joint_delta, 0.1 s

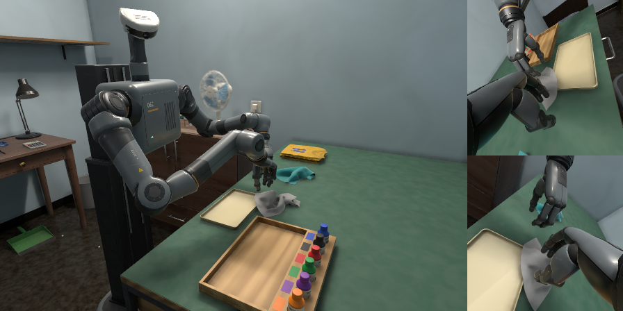R joints 36 21 -47 108 46 -75 -4, 494 83 89, 0 -1 -100, 33 94 -1, 40, tips 16 19 124, 26 75 124, 6 75 125, -13 40 66. L joints 0 50 -7 128 71 -76 -28, 453 219 86, 0 0 -100, -46 89 0, 40, tips 17 -19 123, 26 -75 124, 6 -75 125, -13 -40 67. Torso joints 630. Base. Camera 706 -849 536, -32 89 -33, 94 33 0

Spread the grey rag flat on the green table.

R501499502493504502496499t500500500i500500501m500500500r500500500 L507499495493499499500501t500500500i500500500m500500500r500500499 B506500496
